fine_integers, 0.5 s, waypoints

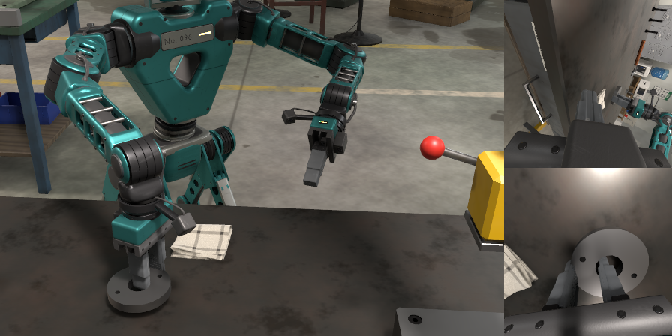R 591 -436 30, -1 0 -100, 40 -92 -1, 31. L 575 -43 60, 39 -75 -53, 25 -47 85, 0. Camera 1272 -801 619, -67 58 -46, 65 76 0
59106,-43619,3047,-30717,-6380,84,3115,57460,-4335,6024,20830,5139,2810,0

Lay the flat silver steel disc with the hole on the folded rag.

56396,-36026,7047,-30775,-6361,31,0,57372,-4282,6120,20897,5143,2844,16
